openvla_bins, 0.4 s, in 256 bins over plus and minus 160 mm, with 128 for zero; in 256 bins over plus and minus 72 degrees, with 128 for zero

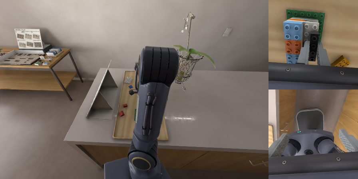R 404 211 118, 0 72 70, 24 67 -70, 110. L 68 121 736, -1 72 69, 7 -69 72, 15. Base. Head 76 44. Camera 679, 0 -72 -70

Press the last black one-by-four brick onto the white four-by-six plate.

128 128 128 128 128 128 255 128 128 128 127 128 128 69 128 128 128 128 128
